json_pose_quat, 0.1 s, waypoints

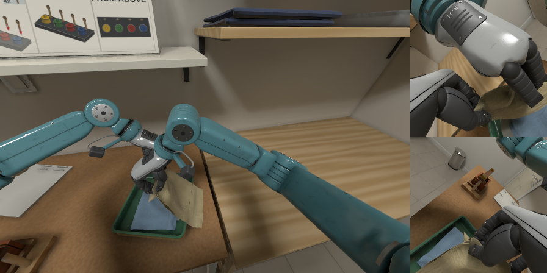R 423 73 182, 0 -4 -100, 10 99 -4, 0, tips 15 41 123, 21 57 125, 5 54 125. L 504 54 183, 0 -5 -100, 10 99 -5, 0, tips 16 -34 125, 21 -48 125, 3 -46 125. Base. Head -12 38. Camera 185 -18 536, 77 -16 -62, -21 -98 0
{"right": {"position": [0.423, 0.073, 0.182], "rotation": [0.001, -0.048, -0.999, 0.020], "gripper": 0.000, "thumb": [0.015, 0.041, 0.123], "index": [0.021, 0.057, 0.125], "middle": [0.005, 0.054, 0.125]}, "left": {"position": [0.504, 0.054, 0.183], "rotation": [0.001, -0.051, -0.998, 0.023], "gripper": 0.000, "thumb": [0.016, -0.034, 0.125], "index": [0.021, -0.048, 0.125], "middle": [0.003, -0.046, 0.125]}, "base": [0.000, 0.000, 0.000], "head": [-0.209, 0.664]}

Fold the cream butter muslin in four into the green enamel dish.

{"right": {"position": [0.426, 0.093, 0.190], "rotation": [0.002, -0.052, -0.998, 0.024], "thumb": [0.019, 0.065, 0.111], "index": [0.020, 0.038, 0.117], "middle": [0.005, 0.045, 0.120]}, "left": {"position": [0.508, 0.072, 0.191], "rotation": [0.002, -0.055, -0.998, 0.028], "gripper": 0.001, "thumb": [0.018, -0.067, 0.111], "index": [0.019, -0.029, 0.115], "middle": [0.005, -0.037, 0.120]}, "head": [-0.212, 0.664]}
